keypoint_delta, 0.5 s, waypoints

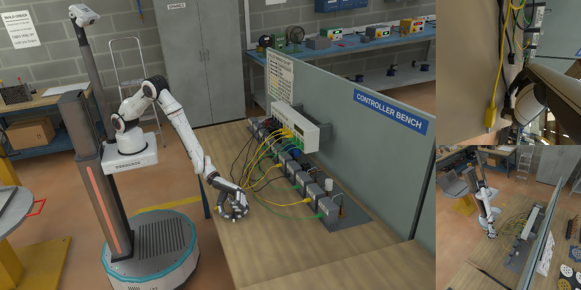R -30 906 995, -4 61 -79, 100 0 -5, 1, tips 24 50 153, 26 83 156, 9 62 103, -14 57 92, -30 56 83. Base. Camera 912, -5 47 88, 99 11 0

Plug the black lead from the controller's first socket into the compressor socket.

R499502500504501501495501501t503518492i503481490m500500491r499501492l500502493 B500500500
